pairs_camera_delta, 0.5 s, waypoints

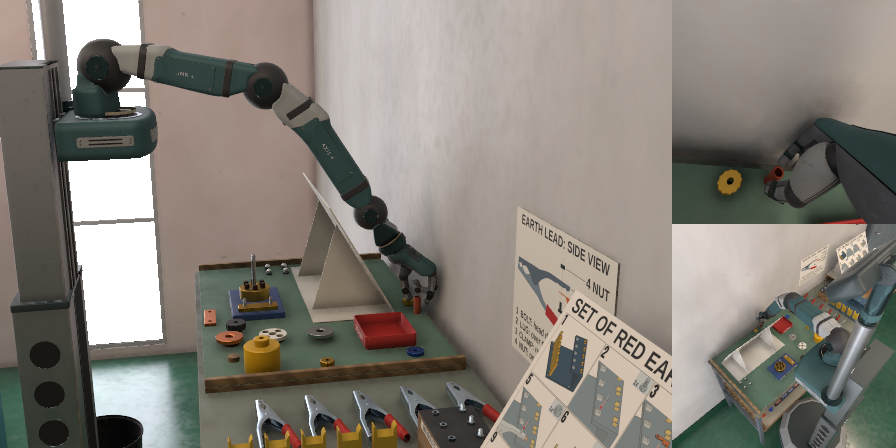R 188 168 1860, 0 88 47, 94 15 -29, 14, tips 15 27 125, 15 67 125, 6 44 74. Base. Camera 685, -1 -97 -25

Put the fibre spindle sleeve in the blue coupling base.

position x=+0 y=+0 z=+0 rotation rx=+0.0 ry=+0.0 rz=-0.1 grip=-10 thumb thumb_x=+0 thumb_y=+8 thumb_z=+0 index index_x=+0 index_y=-6 index_z=+0 middle middle_x=+0 middle_y=+0 middle_z=-1 | base forward=+0 left=+0 turn_left=+0.0
